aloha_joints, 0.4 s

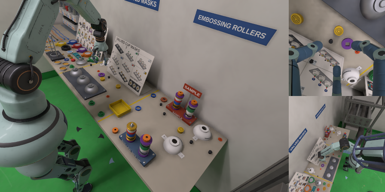R joints -27 30 95 -5 48 -63, 459 236 162, 1 -1 -100, -6 100 -1, 64, tips 0 -40 147, 34 20 147, -35 20 146. Torso joints 288. Base. Camera -3 -640 678, 57 51 -65, 73 -67 11
[-0.471, 0.521, 1.665, -0.086, 0.845, -1.101, 0.45, 0.000, -0.040, 0.147, 0.034, 0.020, 0.147, -0.035, 0.020, 0.146, 0.288, 0.000, 0.000, 0.000]

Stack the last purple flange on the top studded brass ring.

[-0.538, 0.738, 1.507, -0.096, 0.780, -1.097, 0.45, 0.000, -0.040, 0.147, 0.034, 0.020, 0.147, -0.035, 0.021, 0.147, 0.288, 0.000, 0.000, 0.000]
